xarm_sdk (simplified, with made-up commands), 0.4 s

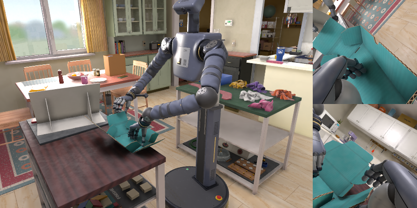R 489 -121 940, 53 41 -74, 58 46 67, 51, tips 15 13 124, 21 79 125, 4 79 126, -13 80 122, -27 82 109. L 467 83 837, 15 -1 -99, -6 100 -2, 78, tips 13 1 124, 21 -92 125, 4 -92 125, -12 -92 121, -27 -94 107. Base. Camera 901 1135 1468, -44 -83 -34, -88 47 -2
right.set_servo_cartesian([488.6, -121.4, 940.4, 137.9, 0.4, 128.2])
right.set_gripper_position(452)
right.move_thumb(14.5, 13.0, 124.5)
right.move_index(20.9, 79.1, 125.2)
right.move_middle(4.0, 79.1, 125.6)
right.move_ring(-12.5, 79.8, 121.7)
right.move_little(-27.3, 81.8, 109.4)
left.set_servo_cartesian([467.1, 83.1, 836.6, -179.1, 8.4, -176.2])
left.set_gripper_position(691)
left.move_thumb(12.8, 1.2, 124.0)
left.move_index(20.6, -91.8, 124.7)
left.move_middle(3.6, -91.9, 124.9)
left.move_ring(-12.2, -92.5, 121.5)
left.move_little(-27.4, -94.0, 107.4)
base.move(0.0, 0.0, 0.0)

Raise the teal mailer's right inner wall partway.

right.set_servo_cartesian([477.2, -50.8, 963.1, 138.2, 0.0, 138.1])
right.set_gripper_position(435)
right.move_thumb(14.9, 15.1, 124.5)
right.move_index(21.5, 79.3, 125.2)
right.move_middle(4.0, 79.7, 125.9)
right.move_ring(-12.6, 80.2, 121.7)
left.set_servo_cartesian([464.9, 86.5, 823.5, -178.9, 7.9, -176.2])
left.set_gripper_position(654)
left.move_thumb(15.2, -2.4, 123.9)
left.move_index(20.9, -91.1, 125.1)
left.move_middle(3.7, -92.1, 124.9)
left.move_ring(-12.2, -92.7, 121.5)
left.move_little(-27.3, -94.2, 107.5)
